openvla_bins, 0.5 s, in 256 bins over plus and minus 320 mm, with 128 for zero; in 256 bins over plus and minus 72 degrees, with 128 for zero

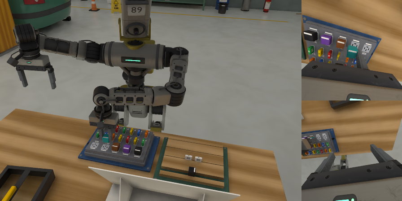R -448 -64 956, -1 84 55, -99 -8 9, 110. L -189 157 1015, -1 84 55, -98 -11 15, 27. Base. Camera 790, 1 -84 -55

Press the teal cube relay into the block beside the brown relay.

128 128 128 128 128 128 255 124 135 134 128 131 131 39 128 128 128
